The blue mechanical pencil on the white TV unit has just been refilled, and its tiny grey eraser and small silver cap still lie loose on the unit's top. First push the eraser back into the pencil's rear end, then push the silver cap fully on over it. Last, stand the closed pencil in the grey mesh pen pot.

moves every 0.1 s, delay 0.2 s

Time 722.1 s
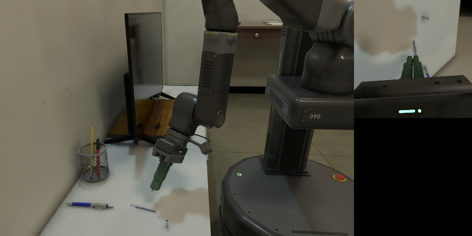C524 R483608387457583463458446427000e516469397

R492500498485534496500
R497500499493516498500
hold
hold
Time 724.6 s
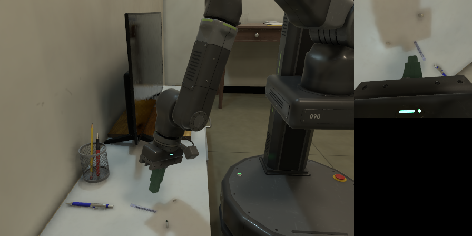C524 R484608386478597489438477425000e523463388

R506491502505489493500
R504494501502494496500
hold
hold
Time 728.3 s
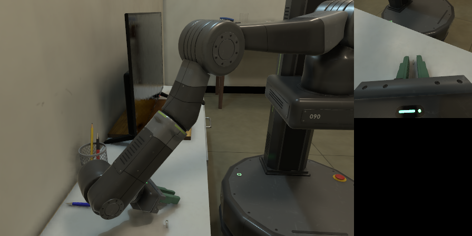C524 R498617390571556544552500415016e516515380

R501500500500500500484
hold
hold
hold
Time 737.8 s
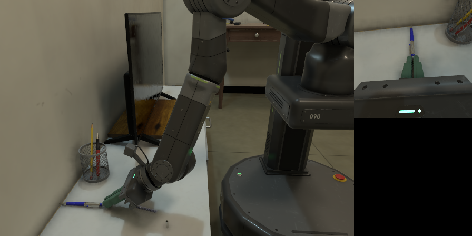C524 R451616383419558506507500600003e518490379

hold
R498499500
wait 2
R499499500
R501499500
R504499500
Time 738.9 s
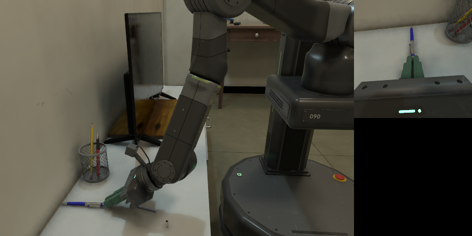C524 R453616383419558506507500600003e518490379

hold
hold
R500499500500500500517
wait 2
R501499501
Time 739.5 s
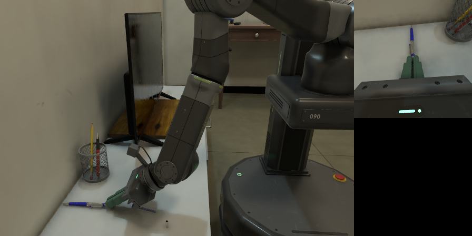C524 R453616383419558506507500600003e519489378

hold
hold
R501498500
R506494499501499500500
R512488498503496499500
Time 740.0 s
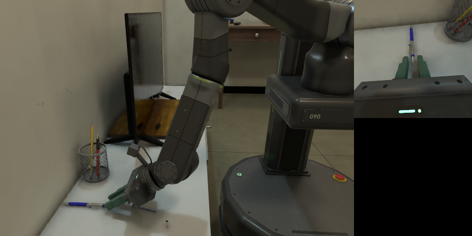C524 R454616383419558506507500600020e519489378

R516485495510487497500
R519485493518478496500
R520487491524469496500
R519490491528463497500
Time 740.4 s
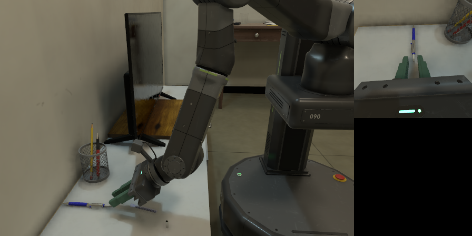C524 R458612382420559503498493600020e520484377

R518493492530461498500
R517494492530460500500
R516495492529459501500
R515496493528459502500
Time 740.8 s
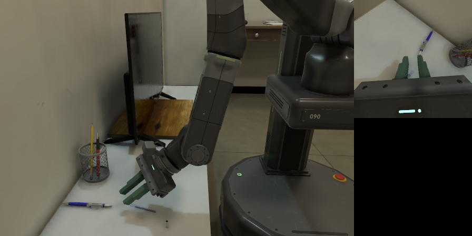C524 R466608378425565487450457575020e523477377

R515496493526458503500
R516497494526457504500
R515498495525457506500
R514498495523457507500
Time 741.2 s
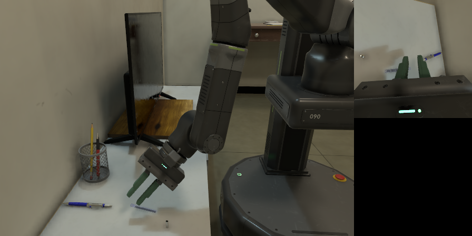C524 R473606375435571472424435510020e523473380

R515498495522456507500
R515498495521456509500
R514498496520456510500
R513499496519455511500
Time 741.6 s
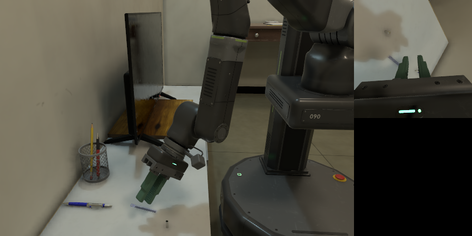C524 R479606373450578462448438442020e521470384

R512499496517454512500
R512500496516454512500
R512500496515455513500
R512501497514454514500
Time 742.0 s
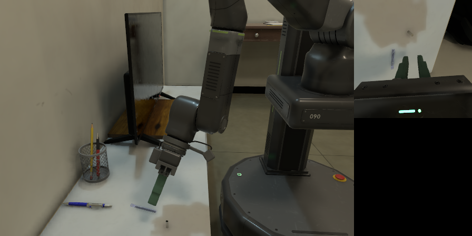C524 R485606371465582455510456411020e520467389

R512502496513454514500
R511503495511455513500
R509504495509461511500
R508506497507470509500
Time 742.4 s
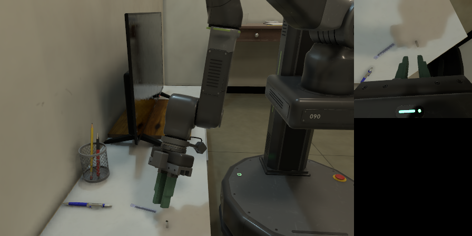C524 R490606369479586454573483434020e519466393

R507509497504481506500
R505510498501490502500
R503507499500496500500
hold
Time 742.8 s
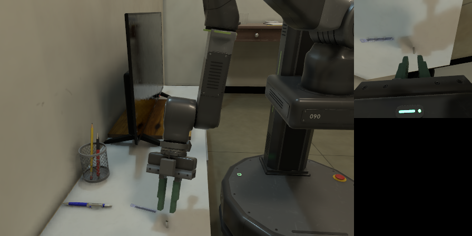C524 R493609368488589456596500473020e517468394

hold
hold
R500503500
R500507500
R500509500
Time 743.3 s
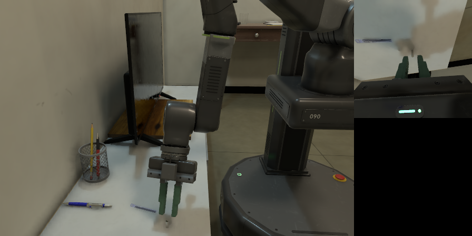C524 R493611368489589456597500476020e517470394

R500509500500500500497
R500508500
R501506500
R501504500
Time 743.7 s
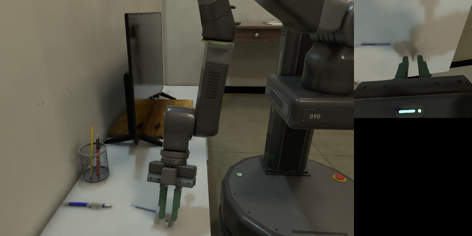C524 R493615367490589456597500476020e515474393

R500502500
R500501500
hold
hold
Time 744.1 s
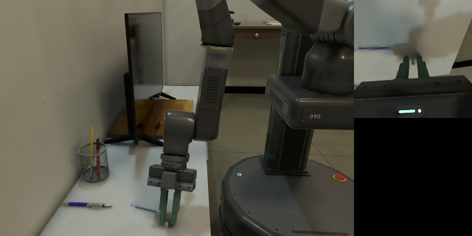C524 R493617367490589456597500476017e515476393

R500499500500500500483
hold
hold
hold
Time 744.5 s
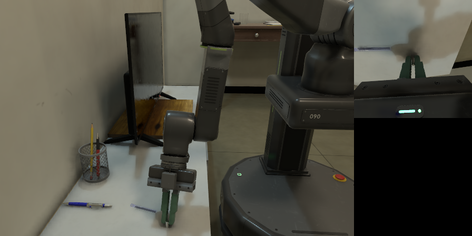C524 R493617367490589456597499476006e515476393

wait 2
R500491501500503500500
R498483502499508499500
R496482503496518496500
R494486504494529492500
R492489505492538489500
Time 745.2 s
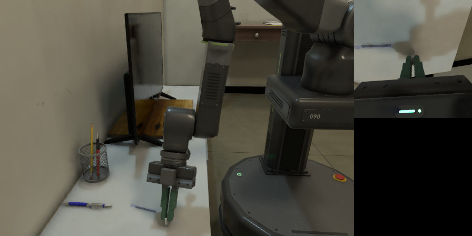C524 R493614368488589456596499471006e516473393

R492491506490543488500
R491493505489544488500
R491495504489543488500
R491497505488543488500
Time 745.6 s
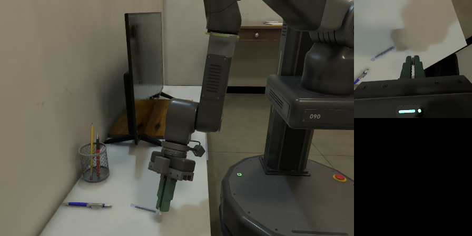C524 R489609370477586455567480428006e518469391

R491497505486543489500
R492498505485543490500
R492498505484543490500
R491498505483543491500
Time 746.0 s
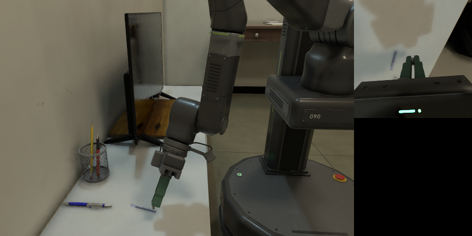C524 R485608372464583458505457410006e520469387

R491499505482542491500
R491500505481541492500
R490500505481541493500
R491500505480541494500
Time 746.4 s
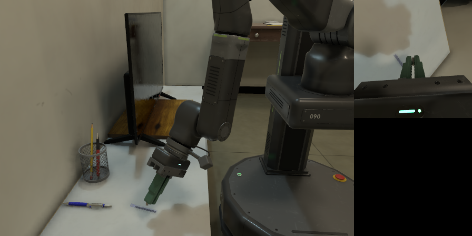C524 R481607374451580465447441440006e522470383

R491500505478541495500
R490501505477541496500
R489501505477541497500
R490501506476540498500
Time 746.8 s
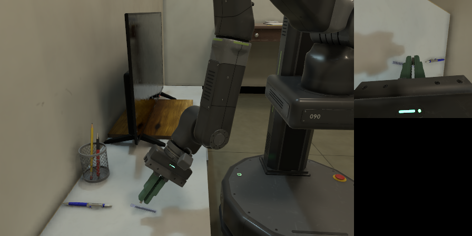C524 R476608376439575476421439511006e524472378

R490502506475539499500
R488503506475539500500
R487503506474539500500
R486504507473538501500
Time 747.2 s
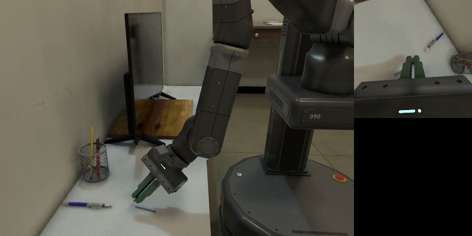C524 R472609378430571488445458572006e524475376

R484506507475536502500
R482509508481527503500
R481511508488517503500
R485510505494509503500
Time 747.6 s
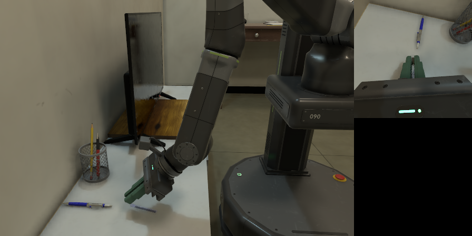C524 R466611381427568500489488599006e523478377

R491508502
R496504501
R499501501500500500500
hold
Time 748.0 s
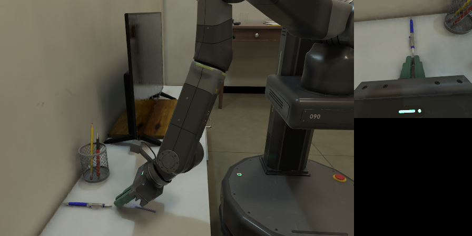C524 R459616383425566505507499600006e520484379

hold
R498499501
R496499501
R496500500
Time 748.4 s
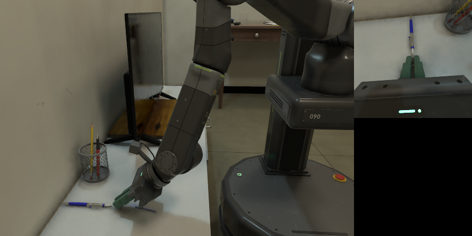C524 R458616383425566505507499600006e519484379

R497500500
R497500501
hold
R499500500
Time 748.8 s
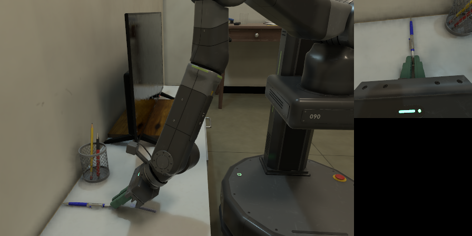C524 R457616383425566505507499600006e519485380

R499500500
R499500500
R499500500
R498500500
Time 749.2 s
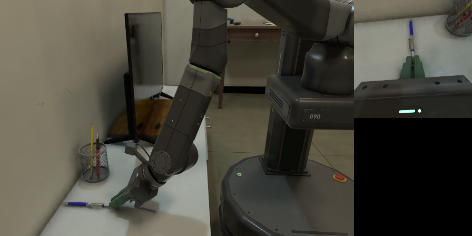C524 R456617383425566505507499600006e519485380

R498499501
R498499501500500502500
R498498501500500504500
R498498500500500505500
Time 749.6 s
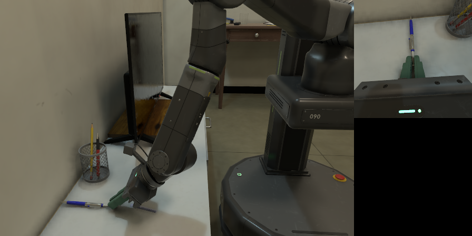C524 R455617383424565505507500600006e518486380

R498498500500500505500
R498498500500500504500
R498498501500500503500
R498498501500500502500
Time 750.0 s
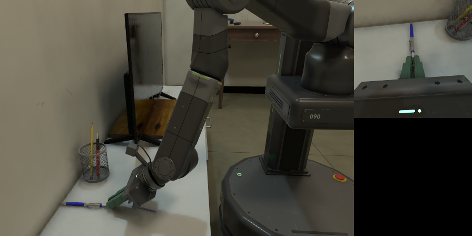C524 R454616383420560505507500600006e519488379

R497499501500500502500
R497500501501500504500
R498500501501500507500
R499500500501500509500
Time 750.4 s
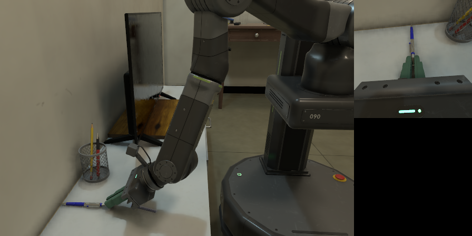C524 R453616383418558505507500600006e519489379

R499500500500500508500
R500500500500500505500
R500499500
hold
